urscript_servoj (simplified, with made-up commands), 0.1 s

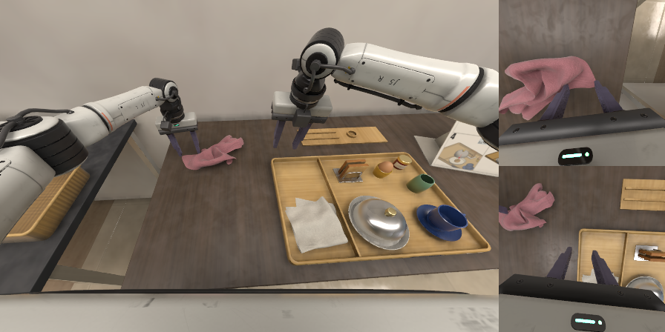R joints 91 31 -85 94 -96 88 66, 520 -112 1000, 17 5 -98, -4 -100 -6, 50. L joints 79 22 -88 43 -96 81 -146, 623 250 857, 0 0 -100, -22 98 0, 63. Torso joints 398. Base. Head 0 52. Camera 146 0 1361, 62 0 -78, 0 -100 0
right: servoj([1.5848, 0.5424, -1.4910, 1.6483, -1.6768, 1.5328, 1.1476])
right: rq_move(156)
left: servoj([1.3719, 0.3829, -1.5322, 0.7489, -1.6729, 1.4116, -2.5530])
left: rq_move(130)
set_torso([0.398])
set_base([0.000, 0.000, 0.0000])
set_head([0.0001, 0.9017])

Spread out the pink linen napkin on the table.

left: servoj([1.3585, 0.3562, -1.5339, 0.6963, -1.6725, 1.3955, -2.6244])
set_base([0.000, 0.000, 0.0001])
set_head([0.0027, 0.9007])
